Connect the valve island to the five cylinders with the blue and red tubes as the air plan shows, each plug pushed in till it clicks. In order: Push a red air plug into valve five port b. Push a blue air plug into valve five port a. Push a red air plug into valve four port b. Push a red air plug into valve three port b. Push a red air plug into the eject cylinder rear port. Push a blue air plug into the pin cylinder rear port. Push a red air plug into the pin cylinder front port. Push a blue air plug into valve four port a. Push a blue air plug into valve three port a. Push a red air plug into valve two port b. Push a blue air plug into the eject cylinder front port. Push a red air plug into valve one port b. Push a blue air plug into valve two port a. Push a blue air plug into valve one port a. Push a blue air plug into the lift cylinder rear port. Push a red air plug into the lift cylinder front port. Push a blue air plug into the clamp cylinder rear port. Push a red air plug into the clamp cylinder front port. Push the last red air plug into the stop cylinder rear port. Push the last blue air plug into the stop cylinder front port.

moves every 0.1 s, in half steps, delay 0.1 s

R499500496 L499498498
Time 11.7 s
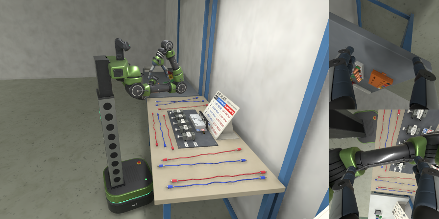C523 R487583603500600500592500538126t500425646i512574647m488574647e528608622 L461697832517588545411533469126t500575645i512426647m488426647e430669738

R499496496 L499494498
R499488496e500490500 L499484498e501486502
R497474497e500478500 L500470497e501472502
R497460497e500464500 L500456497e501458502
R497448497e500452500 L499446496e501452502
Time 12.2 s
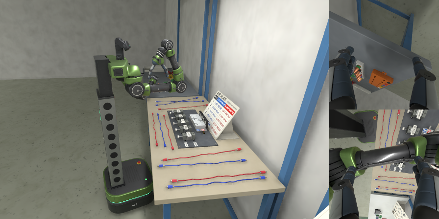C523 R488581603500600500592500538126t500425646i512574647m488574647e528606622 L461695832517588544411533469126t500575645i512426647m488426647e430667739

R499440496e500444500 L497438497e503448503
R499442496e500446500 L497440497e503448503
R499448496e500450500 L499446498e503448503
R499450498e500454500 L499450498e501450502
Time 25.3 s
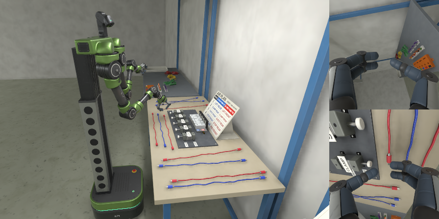C523 R499678660516598515403518483024t500479629i512520630m488520630e430645575 L446605781570510571475596511023t500521630i512481630m488481630e403647683

R497508487488506526500
R497504490491504521500
hold
hold
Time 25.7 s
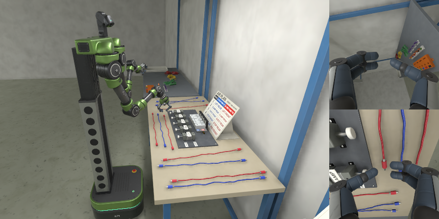C523 R498680657499600507401499487024t500479629i512520630m488520630e435642580 L446605781570510571475596511023t500521630i512481630m488481630e403647683

hold
R499522496
R499546496
R499566496
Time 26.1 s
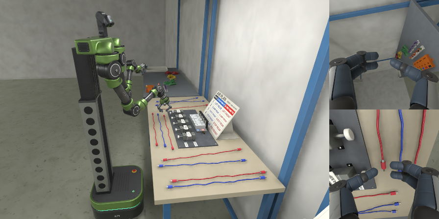C523 R498681657496600506401497488024t500479629i512520630m488520630e436641580 L446605781570510571475596511023t500521630i512481630m488481630e403647683

R497566497
R497560497
R497550497
R497534497
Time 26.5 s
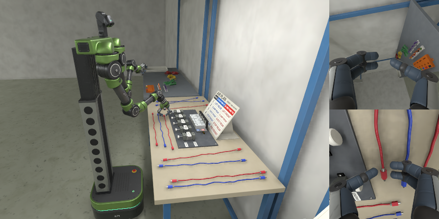C523 R498693657496600506401497488024t500479629i512520630m488520630e435642579 L446605781570510571475596511023t500521630i512481630m488481630e403647683

R497520497
R499510498
R497508497
R497508497
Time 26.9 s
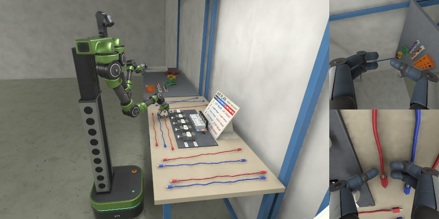C523 R498698657497600507401498488023t500480628i512520630m488520630e435642579 L446605781570510571475596511023t500521630i512481630m488481630e403647683

Rt500499502
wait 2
Rt500503502i500495500m500495500
R495504497
R495504497t500503501i500495500m500495500
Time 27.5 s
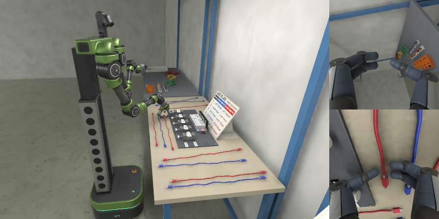C523 R499698657497600507401498488019t500482628i512518631m488518631e435642579 L446605781570510571475596511023t500521630i512481630m488481630e403647683

Rt500504501i500495500m500495500
Rt500504501i500495500m500495500
Rt500504501i500495500m500495500
Rt500504501i500495500m500495500
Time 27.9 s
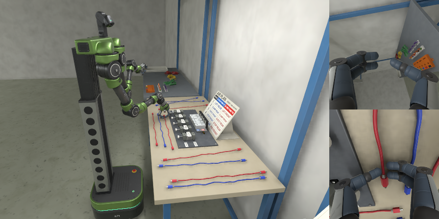C523 R498698657497600507401498488008t500487628i512512631m488512631e435642579 L446605781570510571475596511023t500521630i512481630m488481630e403647683

Rt500504501i500495500m500495500
Rt500504501i500495500m500500499
R496502495t500499501i500494500m500501500
R496494495t500499500i500494499
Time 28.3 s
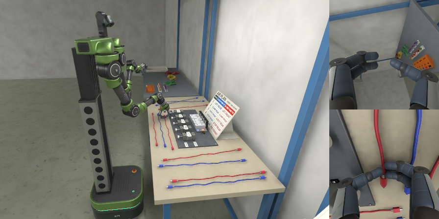C523 R498697657497600507401498488003t500489629i512508632m488510631e435642579 L446605781570510571475596511023t500521630i512481630m488481630e403647683

R496480495i500493499
R497458497t500501499i500498498m500499499
R499442498t500504498i500498497m500497498
R499454498t500505497i500497497
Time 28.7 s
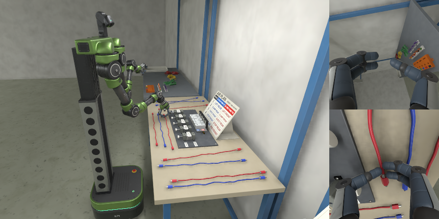C523 R498693657497600506401497488004t500487630i512506632m488510631e435642579 L446605781570510571475596511023t500521630i512481630m488481630e403647683

R499474498
hold
hold
hold
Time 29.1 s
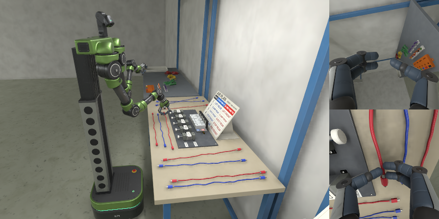C523 R498689657497600506401497488002t500488629i512506631m488509630e435642579 L446605781570510571475596511023t500521630i512481630m488481630e403647683

R498484494504508507500
R499466490510516515500
R502448487515524521500
R503442485519526526500
R504440480519528528500
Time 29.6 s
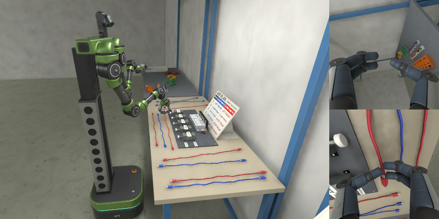C523 R498684656490599512401490496002t500488629i512506631m488509630e436642579 L446605781570510570475596511023t500521630i512481630m488481630e403647683

R505442478520528530500
R506444474519528528500
R508448472521528527500
R509450471519528528500
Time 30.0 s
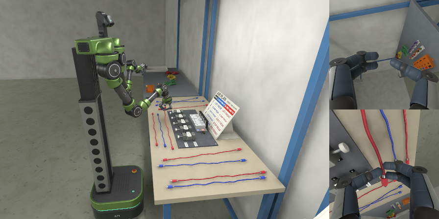C523 R499674653477593527404473511002t500488629i512506631m488509630e440641577 L446605781570510570475596511023t500521630i512481630m488481630e403647683

R509452468520528530500
R509452468520528530500
R511454467522528529500
R512456465522528529500
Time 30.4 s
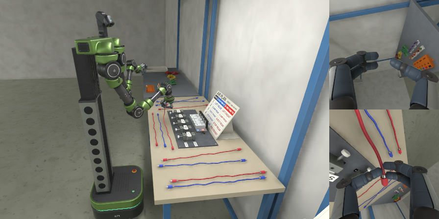C523 R501665648467584544414455522002t500488629i512506631m488509630e444641573 L446605781570510570475596511023t500521630i512481630m488481630e403647683

R514458464520528530500
R514460464520528530500
R514462464519526528500
R509474474514518519500
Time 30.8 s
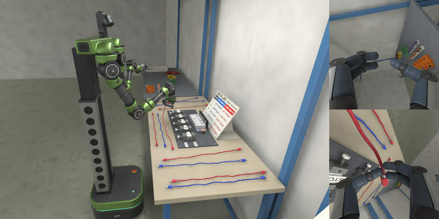C523 R503657642463570560428437529002t500488629i512506631m488509630e446642569 L446605781570510570475596511023t500521630i512481630m488481630e403647683

hold
hold
hold
hold
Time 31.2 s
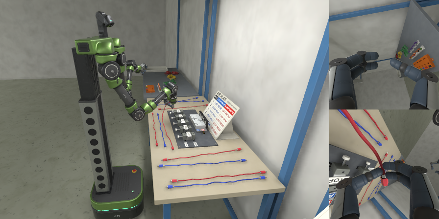C523 R504654639462563568436429531002t500488629i512506631m488509630e447642566 L446605781570510571475596511023t500521630i512481630m488481630e403647683

hold
hold
hold
R497500497
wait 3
R504488483508510509500
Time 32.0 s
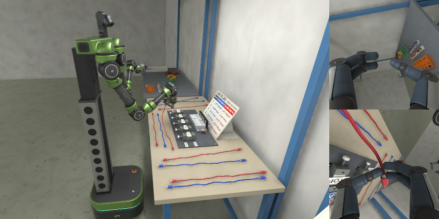C523 R504654639462563567436429531002t500488629i512506631m488509630e447642566 L446605781570510571475596511023t500521630i512481630m488481630e403647683

R514476470516520518500
R519470457519526526500
R520470456522528529500
R522472455522528529500
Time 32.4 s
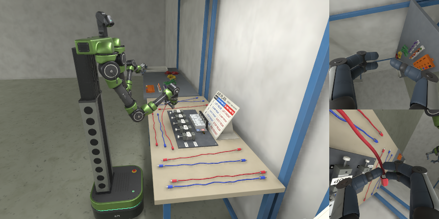C523 R507650635464553577448420531002t500488629i512506631m488509630e447643563 L446605781570510570475596511023t500521630i512481630m488481630e403647683

R525476452522528529500
R528480450522526529500
R528484447522526529500
R531488444522526529500
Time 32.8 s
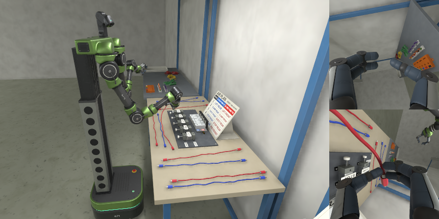C523 R512646627471535589469409526002t500488629i512506631m488509630e447644557 L446605781570510570475596511023t500521630i512481630m488481630e403647683

R533490440520528530500
R534492439520528530500
R535492436520528530500
R535494436520526530500
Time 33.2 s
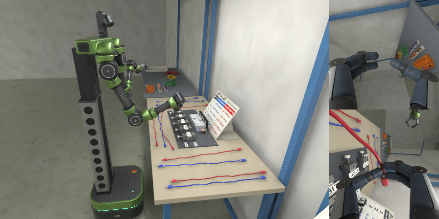C523 R518644617482519596490402517002t500488629i512506631m488509630e447645552 L446605781570510570475596511023t500521630i512481630m488481630e403647683

R536494435520526530500
R538492433520526530500
R538492433520528530500
R539492435520528530500
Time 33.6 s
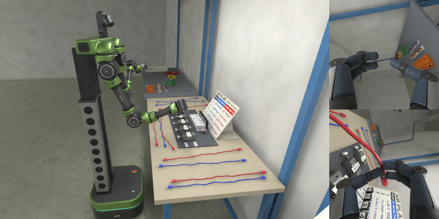C523 R526642605496504600511401505002t500488629i512506631m488509630e446645547 L446605781570510570475596511023t500521630i512481630m488481630e403647683

R539492435520528530500
R539490435519526531500
R540490436519526531500
R541490438519524534500
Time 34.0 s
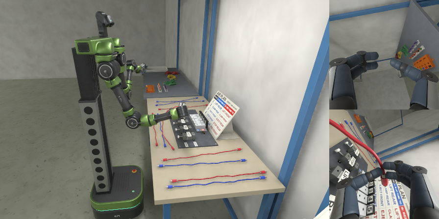C523 R533640594513493599529405489002t500488629i512506631m488509630e446645543 L446605781570510570475596511023t500521630i512481630m488481630e403647683

R543488442519524534500
R542488448519524534500
R546490455519524534500
R550492470517522535500
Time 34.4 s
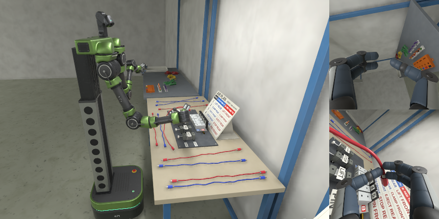C523 R542639584530486594545415473002t500489629i512506631m488509630e448644540 L446605781570510570475596511023t500521630i512481630m488481630e403647683

R554496486517522535500
R557500501517522535500
R557504511519522534500
R559508520519522534500
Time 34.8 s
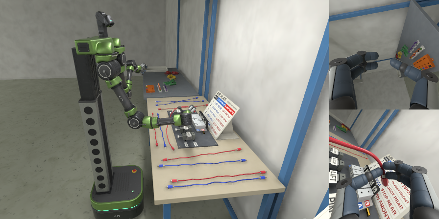C523 R552638581546485587558431457002t500489629i512506631m488509630e451643538 L446605781570510571475596511023t500521630i512481630m488481630e403647683

R558512527519522534500
R557516533517524535500
R557520538519524534500
R554526541519524534500
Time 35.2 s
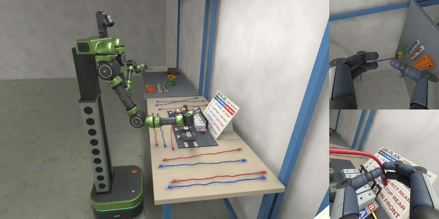C523 R564641586561487578564449442002t500489629i512505631m488509630e455641540 L446605781570510571475596511023t500521630i512481630m488481630e403647683

R549534542519524534500
R545542540517524535500t500504498m500498499
R540552537517524535500t500505498i500496498m500497499
R533560532516524537500
